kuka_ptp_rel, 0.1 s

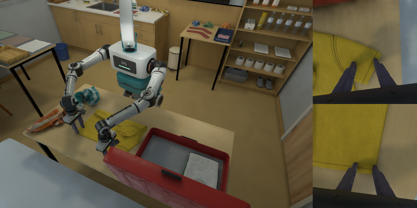R joints 87 8 -95 51 91 -84 -54, 592 -77 16, 0 0 -100, 99 12 0, 44. L joints 87 20 -96 43 93 -83 -60, 630 230 16, 0 0 -100, 99 12 0, 50. Torso joints 260. Base. Camera 977 731 968, -64 -35 -69, -50 86 3

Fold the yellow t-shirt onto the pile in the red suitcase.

R: PTP_REL {A1 -0.15, A2 -0.12, A3 -0.02, A4 -0.26, A5 -0.05, A6 0.09, A7 -0.13}
L: PTP_REL {A1 -0.26, A2 -0.18, A3 0.03, A4 -0.42, A5 -0.06, A6 0.17, A7 -0.23}
